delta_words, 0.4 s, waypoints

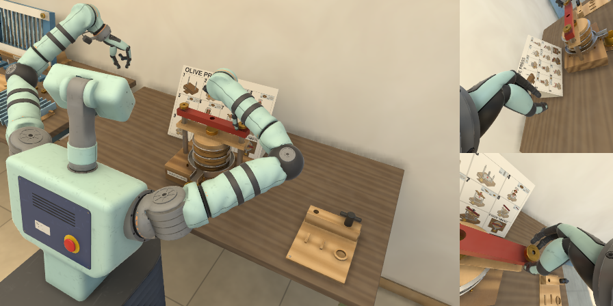R 72 662 985, 0 100 0, 81 0 59, 37, tips 9 14 104, 22 64 105, 4 64 105. L -363 602 1247, -1 100 -1, -98 -1 -22, 6, tips 13 -26 104, 13 -53 105, 6 -36 62. Base. Camera 1720, 3 62 78, 100 -5 0

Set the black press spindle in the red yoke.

R right 5 up 19 near 3 tipaway 0 open 3t503498501i498502500m502502501 L right 0 open 1t500500500i500500500m500500500 B500500500
